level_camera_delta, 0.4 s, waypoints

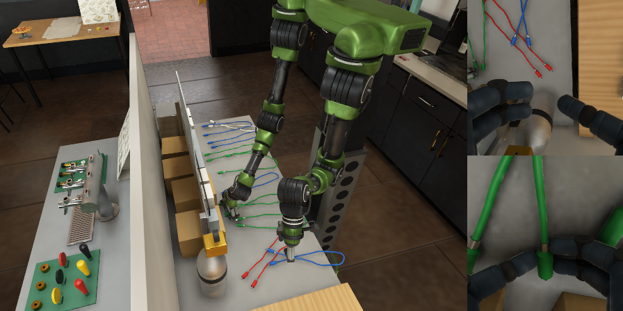R -49 1228 939, -9 99 -7, 59 0 -81, 11, tips 0 -15 129, 12 12 131, -12 14 132. L 151 878 543, -4 98 17, 5 18 -98, 23, tips 0 20 129, 12 -19 131, -12 -19 130. Base. Camera 1229, -1 66 75, 100 2 0

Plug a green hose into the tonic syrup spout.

R500503500500500500489t500518487i500487492m500484490 L500500500500500500501t500500500i500500500m500500500 B500500500
